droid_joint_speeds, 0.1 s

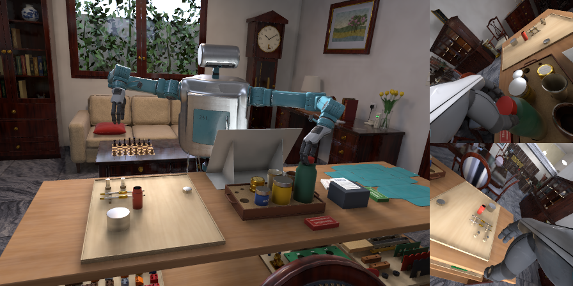R joints 131 81 -107 118 85 -69 28, 468 -361 1093, 0 0 -100, 98 18 0, 67, tips 16 6 124, 24 87 125, 7 88 126. L joints 106 70 -96 71 116 -61 -41, 556 462 1024, 2 -1 -100, -81 59 -2, 38, tips 24 -17 124, 23 -72 125, 6 -69 124. Torso joints 294. Base. Camera 1709 270 1391, -95 -15 -28, -17 98 6

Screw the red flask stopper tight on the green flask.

[0.01, 0.03, 0.00, 0.01, 0.00, 0.00, -0.01, 0.30, 0.000, 0.000, 0.000, 0.000, 0.000, 0.000, 0.000, 0.000, 0.000, 0.11, -0.01, 0.03, 0.05, -0.12, -0.06, 0.22, 0.76, 0.021, 0.086, 0.049, 0.007, -0.061, 0.028, 0.000, -0.039, 0.017, 0.000, 0.000, 0.000, 0.00]
